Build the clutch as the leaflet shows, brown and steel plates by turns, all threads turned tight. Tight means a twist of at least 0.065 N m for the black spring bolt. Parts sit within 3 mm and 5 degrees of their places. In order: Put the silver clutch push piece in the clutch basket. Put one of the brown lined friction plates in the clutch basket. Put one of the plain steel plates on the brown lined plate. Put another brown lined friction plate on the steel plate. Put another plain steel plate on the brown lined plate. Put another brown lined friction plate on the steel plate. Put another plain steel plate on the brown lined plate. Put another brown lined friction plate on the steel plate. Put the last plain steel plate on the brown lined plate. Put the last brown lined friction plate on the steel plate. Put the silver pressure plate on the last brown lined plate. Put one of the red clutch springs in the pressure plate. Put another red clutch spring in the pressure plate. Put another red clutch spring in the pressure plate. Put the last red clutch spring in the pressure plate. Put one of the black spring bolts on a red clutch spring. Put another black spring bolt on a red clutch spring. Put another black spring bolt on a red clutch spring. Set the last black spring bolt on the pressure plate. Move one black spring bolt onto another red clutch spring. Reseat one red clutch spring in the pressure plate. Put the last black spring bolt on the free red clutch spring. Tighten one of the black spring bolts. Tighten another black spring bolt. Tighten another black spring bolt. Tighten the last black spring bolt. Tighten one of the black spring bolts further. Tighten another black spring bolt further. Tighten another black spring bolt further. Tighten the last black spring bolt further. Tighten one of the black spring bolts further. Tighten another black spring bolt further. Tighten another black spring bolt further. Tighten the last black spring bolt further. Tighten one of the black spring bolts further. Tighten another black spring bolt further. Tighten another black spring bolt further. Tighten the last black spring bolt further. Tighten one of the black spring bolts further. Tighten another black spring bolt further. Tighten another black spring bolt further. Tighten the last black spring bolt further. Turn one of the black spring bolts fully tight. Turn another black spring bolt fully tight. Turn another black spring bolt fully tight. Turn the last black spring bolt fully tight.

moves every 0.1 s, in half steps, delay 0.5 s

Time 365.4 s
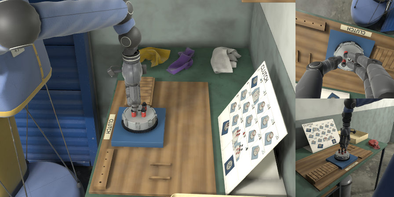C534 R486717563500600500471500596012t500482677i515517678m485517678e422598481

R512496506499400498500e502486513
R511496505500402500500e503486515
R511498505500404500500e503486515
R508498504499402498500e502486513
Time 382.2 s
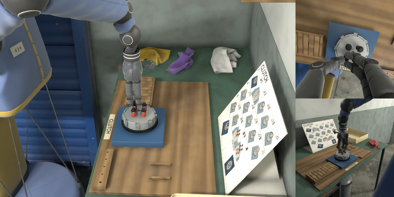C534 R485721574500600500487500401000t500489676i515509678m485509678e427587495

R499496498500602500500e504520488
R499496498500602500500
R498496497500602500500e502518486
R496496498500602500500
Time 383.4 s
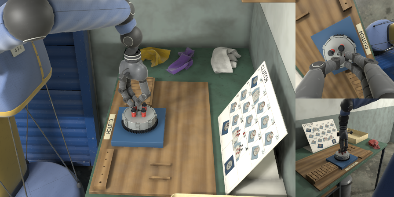C534 R486721572500600500428500569000t500490676i515509678m485509678e429599487

R495496503501598502500
R496496505502598499500e501516492
R496496505500598500500
R497496507500598500500e504514495
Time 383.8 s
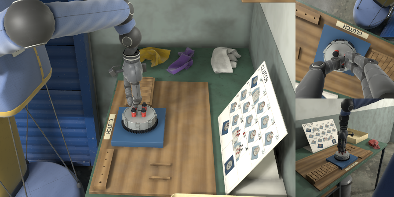C534 R485721572500600500492500600000t500490676i515509678m485509678e429602485

R497496507500598500500
R497496507500598500500e503514493
R499496506502600499500t500504498i500498498m500497498
R499496506502594499500t500496500i500505499m500504499
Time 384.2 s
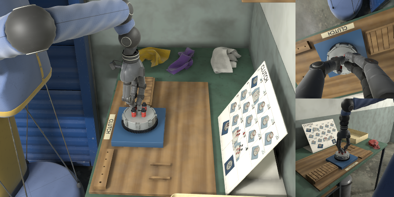C534 R484721572500600500559500581000t500490676i515509678m485509678e430605483

R501490504500534500500t500493501i500508500m500508500e500502497
R501482502500460500500t500492501i500508500m500508500e492482503
R500480500500414500500i500506501m500507501
R498484497499404498500t500498500i500502500m500502500
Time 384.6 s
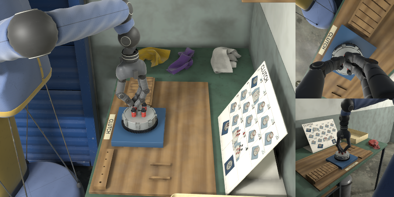C534 R484721573500600500597500523000t500489676i515509678m485509678e431608483

R500486497497402500500e491484501
R502488499498402501500t500501500m500499500e492482503
R503490500498402501500e492484503
R500494497500402500500e493490500
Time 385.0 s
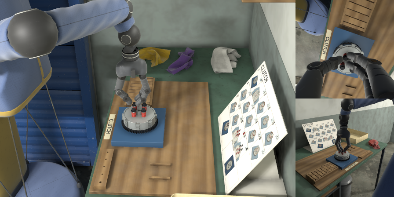C534 R484719573500600500594500534012t500482677i515517678m485516678e430606483

R499498496499402498500
R501496494499402498500e492488499
R501496494498402501500
R501496494498402501500e491486501
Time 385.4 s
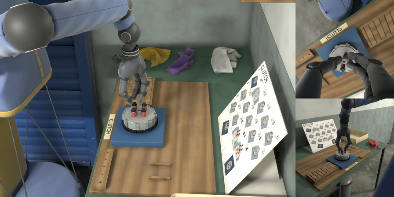C534 R485717572500600500550500587012t500482676i515517678m485517678e428602484

R501498494500402500500
R501498494499402498500e490488500
R501498492499402498500
R500496493499402498500e491488501
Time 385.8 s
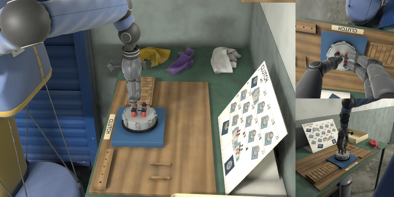C534 R485717570500600500482500598012t500482676i515517678m485516678e427599484

R500498493498402501500
R498498494498402501500e492486503
R499498496500404500500
R497496495499402498500e488486501
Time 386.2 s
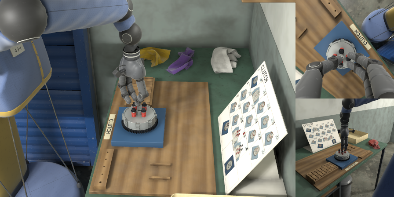C534 R486717568500600500417500556012t500482676i515517678m485516678e425596485

R497496495499402498500
R496496498500402500500e491486504
R496498498498402501500
R496498498499400498500
